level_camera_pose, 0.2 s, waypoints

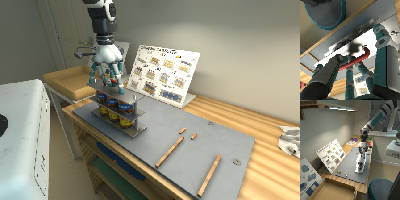R -156 235 562, 0 100 -3, 60 3 80, 0, tips 0 -3 145, 89 -29 145, 6 6 146, -5 6 147, -89 -29 145. Base. Camera 1252, 0 48 88, 100 1 0
R461559390500600497560503580000t500500500i500500500m500500500r500500500l500500500 B500500500

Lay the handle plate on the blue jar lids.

R461559390500600497560502580011t500518487m488486487r513483485
